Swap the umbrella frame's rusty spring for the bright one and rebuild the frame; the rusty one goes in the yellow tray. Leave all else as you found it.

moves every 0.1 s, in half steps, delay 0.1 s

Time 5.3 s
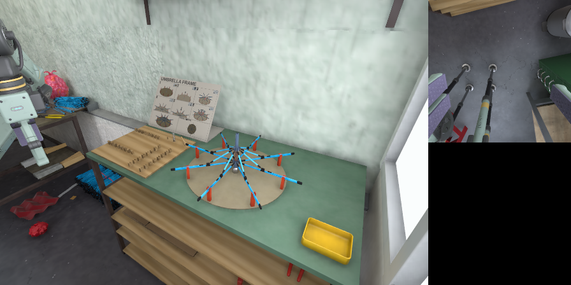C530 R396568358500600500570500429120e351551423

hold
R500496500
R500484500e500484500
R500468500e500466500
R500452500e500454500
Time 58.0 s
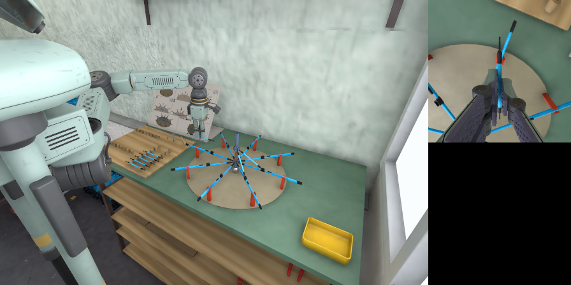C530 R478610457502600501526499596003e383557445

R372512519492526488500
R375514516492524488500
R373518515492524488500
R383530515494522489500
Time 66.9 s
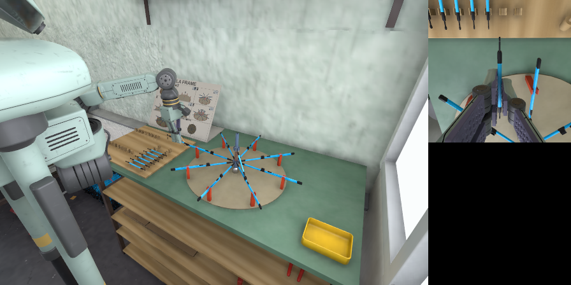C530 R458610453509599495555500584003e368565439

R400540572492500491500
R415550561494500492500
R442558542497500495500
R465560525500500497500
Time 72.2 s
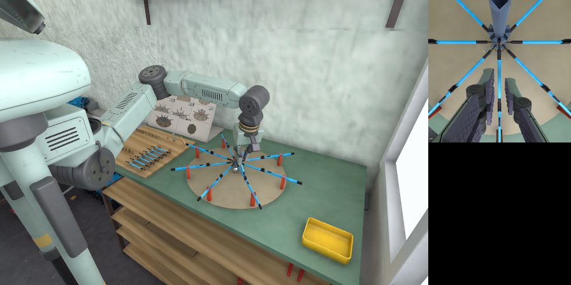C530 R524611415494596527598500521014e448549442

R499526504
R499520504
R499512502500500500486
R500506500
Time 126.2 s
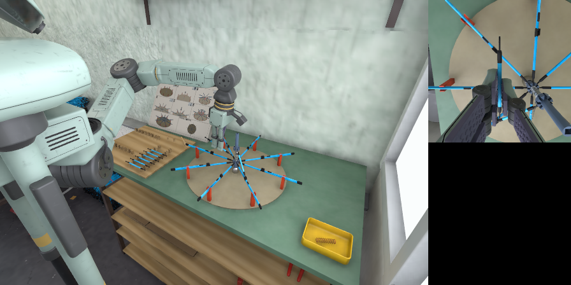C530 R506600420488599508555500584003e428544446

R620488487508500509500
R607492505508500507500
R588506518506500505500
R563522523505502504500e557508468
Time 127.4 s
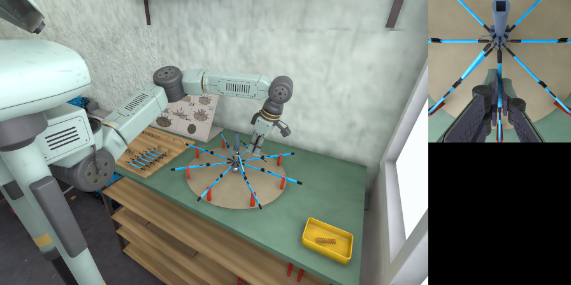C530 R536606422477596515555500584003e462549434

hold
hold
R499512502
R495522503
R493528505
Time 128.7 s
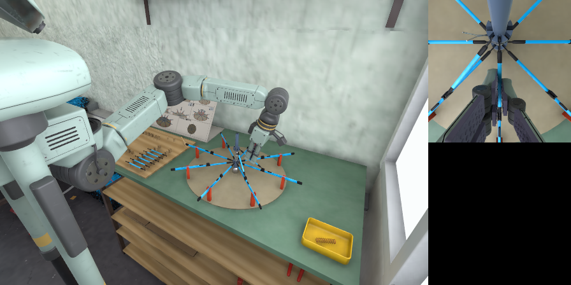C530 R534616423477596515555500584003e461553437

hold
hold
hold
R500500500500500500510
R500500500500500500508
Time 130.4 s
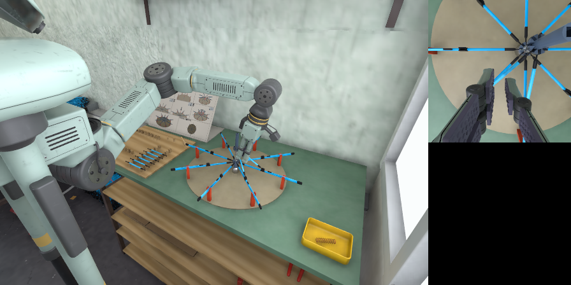C530 R523607413480597514555499584014e452546439

R378514545489500488500
R378514561488498487500
R380514568488498487500
R382514572489500488500
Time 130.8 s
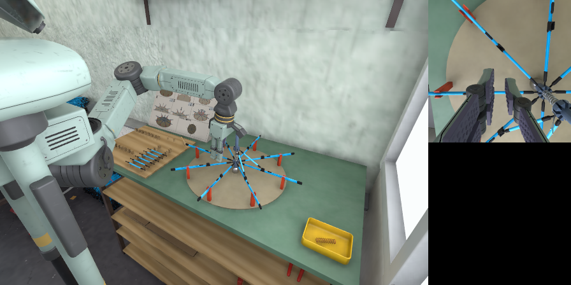C530 R497610422490599507555499584014e413549449

R383514573491500486500
R386514573491500486500
R386514576492500488500
R386514576491500489500
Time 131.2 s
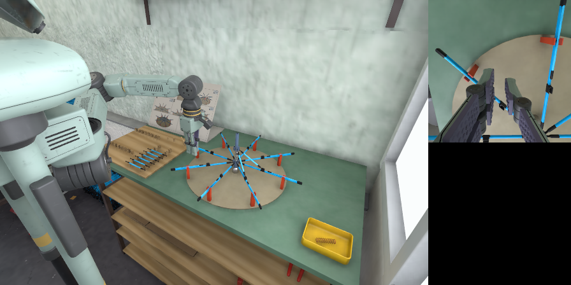C530 R473612437501600500555499584014e379560444

R388514574491500489500
R388514574492500488500
R389518573492500488500
R396522568492500488500
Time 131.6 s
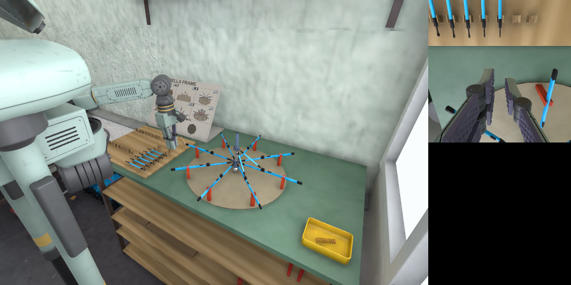C530 R453615450509599495555500584014e360569434

R413530557492500491500
R438538541495500493500
R462540525
R481534513500500500500
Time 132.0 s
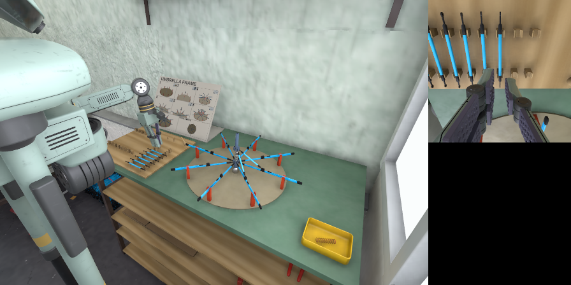C530 R434622462518598489555500584014e347581423

R495520503
R500510500
hold
hold
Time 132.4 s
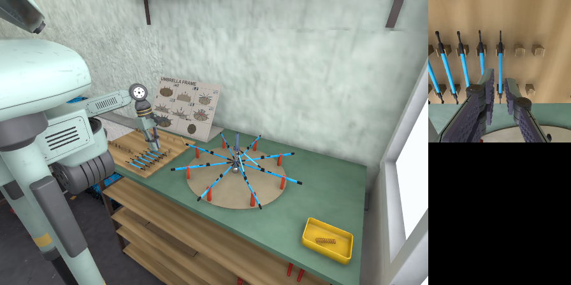C530 R432626463517598489555500584014e346583422

hold
R502512501
R502524501
R500528500
R500526500
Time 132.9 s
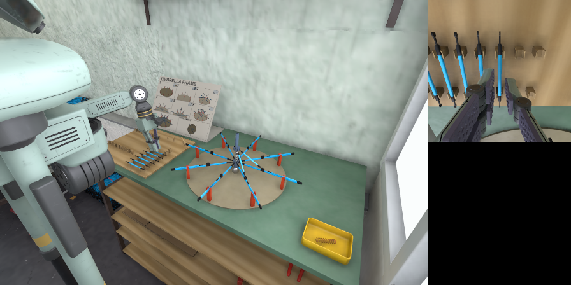C530 R432629463517598489555500584014e346584422

R500520500
R500514500500500500486
hold
R500502500
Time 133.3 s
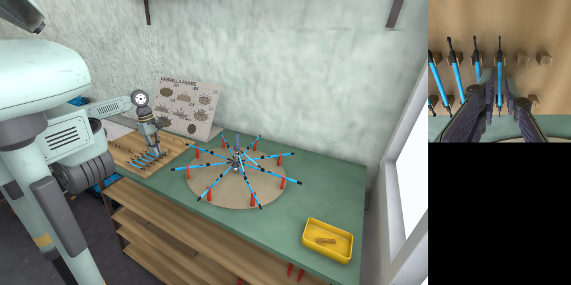C530 R432632463517598489555500584012e346586422

hold
hold
hold
R500498500
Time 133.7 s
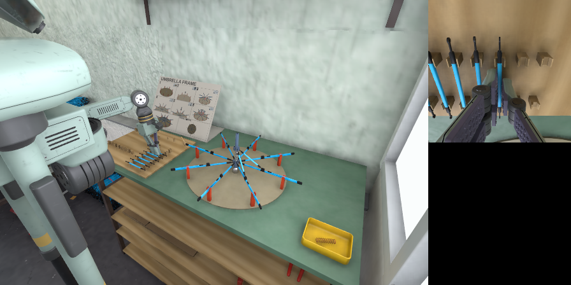C530 R432633463517598489555500584003e346586422

R500488500
R501474498
R507448498500498500500
R518428497500496503500
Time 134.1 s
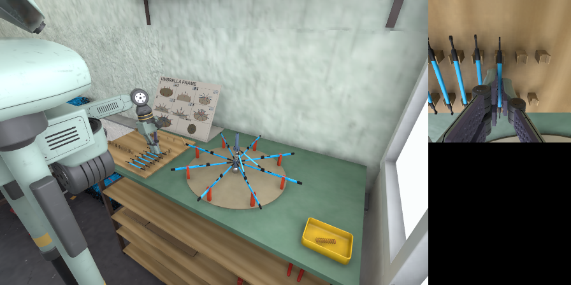C530 R432630463517598489555500584003e346585422

R546418495503492505500
R576424492503486508500
R604442487505480510500
R619464485505476512500
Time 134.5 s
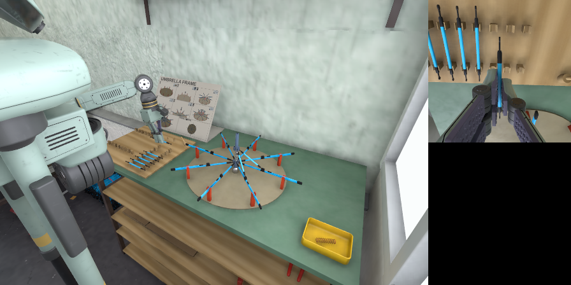C530 R441615462514599492550500587003e353573429

R629480482507474514500
R631488484507474514500
R632492482507476514500
R634492484505476512500
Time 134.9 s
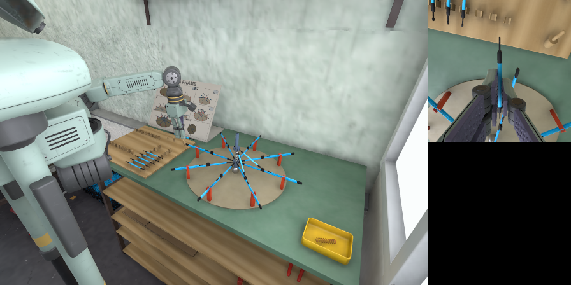C530 R470609459504600498531501595003e384557445

R628492484505474512500
R631492484504474514500
R632494482504474514500
R629494480504474514500
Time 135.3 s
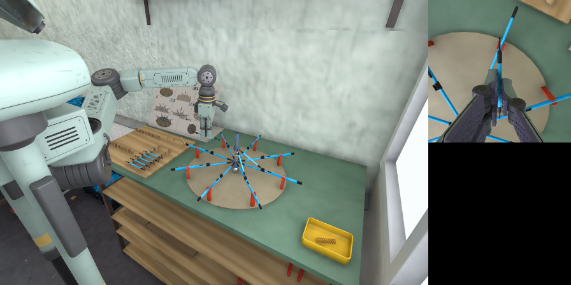C530 R494607455494600500516501599003e407552449

R627492476502474515500
R624492470501476514500
R619494460501476514500
R609494451501478514500
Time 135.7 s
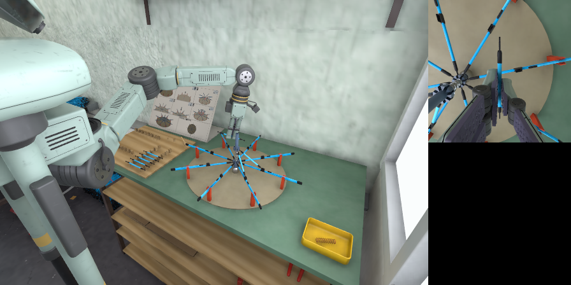C530 R520606450483599499497501600003e441550445

R593496448501480511500
R570500450499484510500
R534506461499488507500
R502510470499492504500
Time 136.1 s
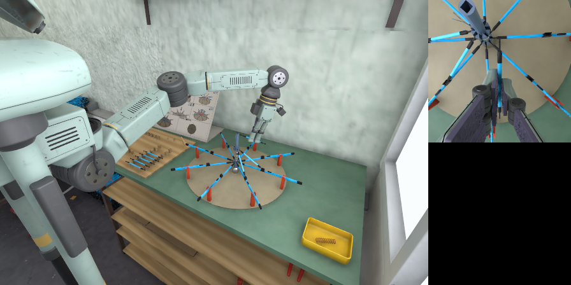C530 R541604439473596495482500598003e468554432

R482510484
R478510492
hold
R496502499
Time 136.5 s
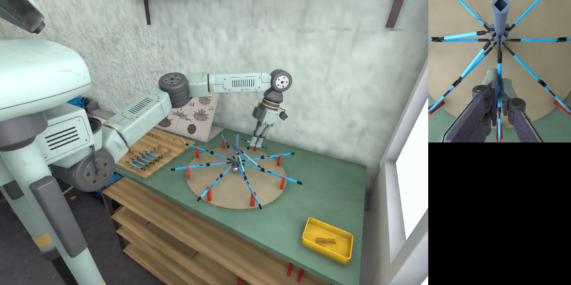C530 R538607435473596495479500598003e464554435

hold
hold
R498510499
R496520499
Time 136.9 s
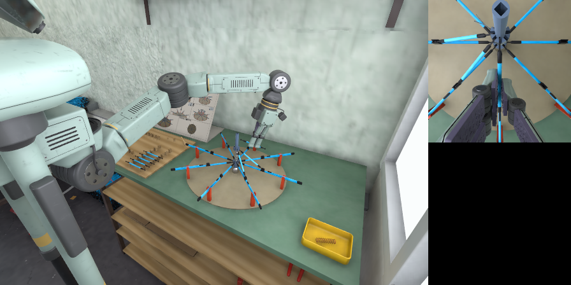C530 R538607435473596494479500598003e464554435

R494528498
R496526499
R496524499
R497522500
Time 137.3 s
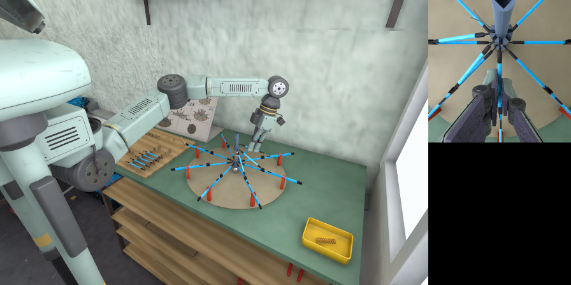C530 R537612435473596494479500598003e463555436

R497518500
R497516500
R500514500
R500514500
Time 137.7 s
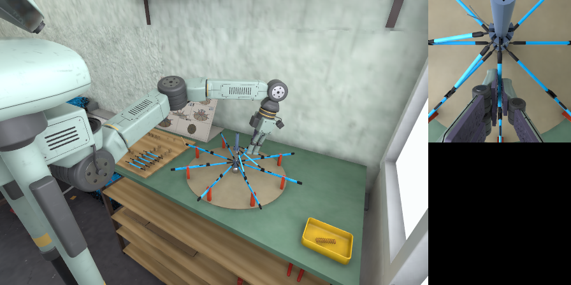C530 R536615435471596494479500598003e463557437

hold
hold
R502510501
hold
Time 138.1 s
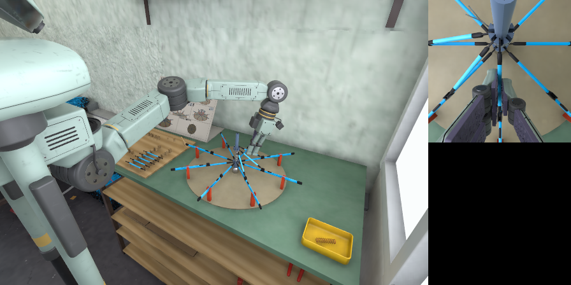C530 R536615435471596494479500598003e463557437

R503506500
R504500501
R504490501
R504476501500500497500
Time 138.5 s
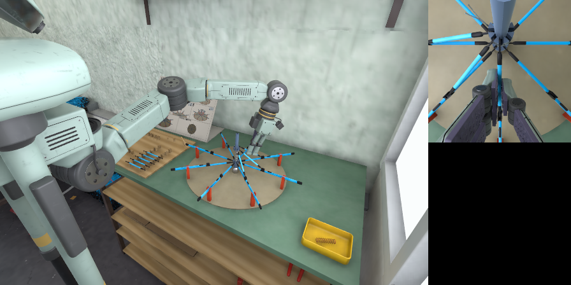C530 R537615435472596494479500598003e463557437

R504466501
R507464501
R507470501
R504480501
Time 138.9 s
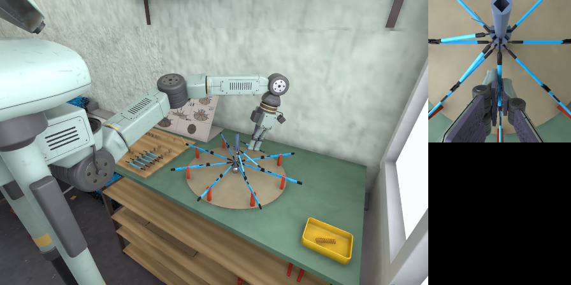C530 R538609435473596494479500598003e463555436

R503490500
R501496498
hold
hold
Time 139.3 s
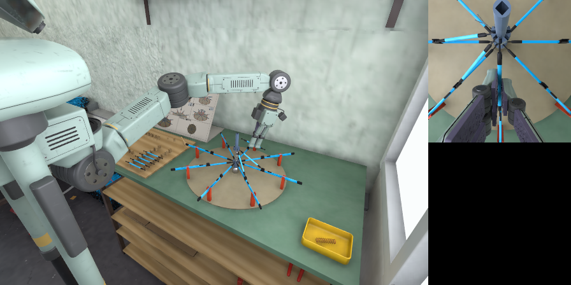C530 R538607435473596494479500598003e464554435

hold
R499500502502500494500
R499500502504500490500
R499498502503500487500
R499500502501500487500
